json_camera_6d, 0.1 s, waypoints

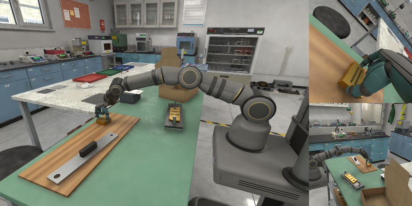R -267 82 795, -2 92 39, -88 -20 43, 33, tips 13 8 105, 13 70 105, 5 37 59. Base. Camera 1224, 2 -92 -39
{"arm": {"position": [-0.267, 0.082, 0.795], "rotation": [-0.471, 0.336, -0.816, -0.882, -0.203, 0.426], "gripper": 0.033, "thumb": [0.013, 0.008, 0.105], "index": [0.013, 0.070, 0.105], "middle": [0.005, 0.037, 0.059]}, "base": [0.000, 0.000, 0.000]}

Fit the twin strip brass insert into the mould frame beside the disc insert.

{"arm": {"position": [-0.267, 0.058, 0.785], "rotation": [-0.471, 0.336, -0.816, -0.882, -0.204, 0.425], "gripper": 0.018, "thumb": [0.014, 0.028, 0.102], "index": [0.015, 0.049, 0.102], "middle": [0.005, 0.037, 0.057]}, "base": [0.000, 0.000, 0.000]}
